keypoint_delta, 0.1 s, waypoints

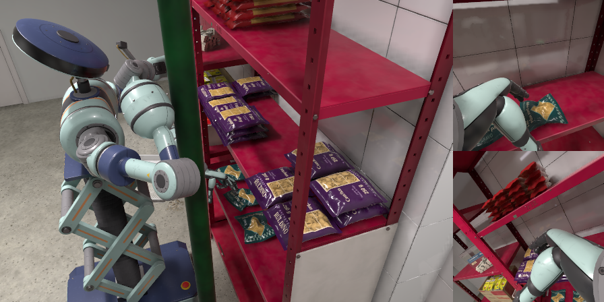R -226 455 1110, -25 40 88, 95 -6 29, 96, tips 15 -12 123, 21 106 124, 4 106 125, -13 107 122. L -49 1058 1132, 21 88 -42, -94 7 -34, 96, tips 15 12 123, 24 -105 125, 6 -106 125, -10 -40 66. Camera 1792, -2 59 81, 100 3 0

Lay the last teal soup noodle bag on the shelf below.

done
